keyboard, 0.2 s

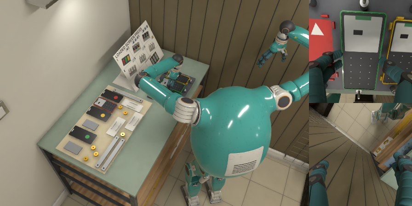R 666 1109 1167, 0 100 0, -97 0 -23, 126, tips 0 -75 146, 12 74 147, -12 74 147. L 128 1416 1270, -7 100 3, 46 0 89, 70, tips 0 45 145, 12 -43 147, -12 -43 147. Base. Camera 2262, 0 79 62, 100 0 0

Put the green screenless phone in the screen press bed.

L> f6 x15
